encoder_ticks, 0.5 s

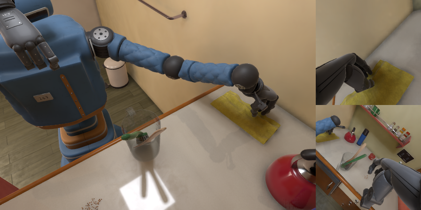R joints 146 6 -75 88 -80 94 -112, 409 80 315, 0 0 -100, 94 35 0, 28, tips 17 16 108, 27 77 109, 6 44 75, -13 40 66. L joints 80 48 -22 53 6 -101 60, 595 686 38, 0 3 -100, -2 -100 -3, 15, tips 17 -31 124, 25 -62 125, 6 -62 125, -14 -63 121. Torso joints 232. Camera 897 199 602, -64 22 -74, 38 92 -5
3708,2113,1199,3050,1136,3122,779,28,17,16,108,27,77,109,6,44,75,-13,40,66,2955,2592,1792,2652,2111,896,2736,15,17,-31,124,25,-62,125,6,-62,125,-14,-63,121,232

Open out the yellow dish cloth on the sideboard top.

3708,2113,1199,3050,1136,3122,779,28,17,16,108,27,77,109,6,44,74,-13,41,66,2981,2572,1782,2563,2091,957,2743,15,17,-31,124,25,-63,125,6,-63,125,-14,-63,121,232
